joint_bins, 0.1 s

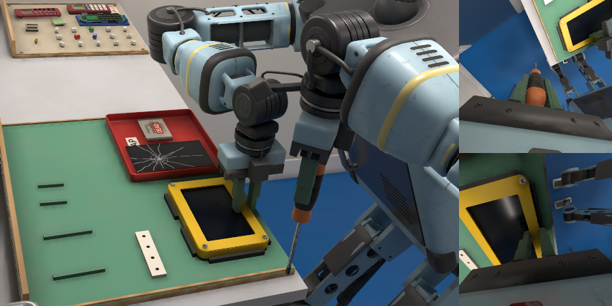R joints 110 17 -92 125 -99 90 17, 325 -18 42, -1 1 -100, -100 -2 1, 18. L joints 144 55 -86 128 117 -99 36, 361 220 248, 0 -1 -100, -64 -77 1, 29. Torso joints 386. Base. Camera 758 813 708, -36 -78 -52, -93 35 13

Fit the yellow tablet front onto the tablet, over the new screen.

128 128 128 129 127 128 129 79 128 128 128 128 128 128 128 0 128 128 128 128
